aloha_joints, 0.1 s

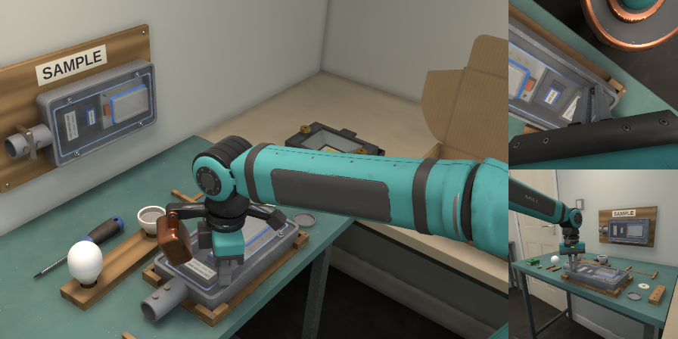R joints -24 -25 132 0 73 -46, 361 137 59, 0 0 -100, -94 33 0, 8. Camera -263 468 751, 71 -43 -55, -49 -87 5
[-0.427, -0.434, 2.298, 0.002, 1.278, -0.806, 0.07]

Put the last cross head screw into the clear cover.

[-0.428, -0.434, 2.300, 0.003, 1.276, -0.161, 0.00]
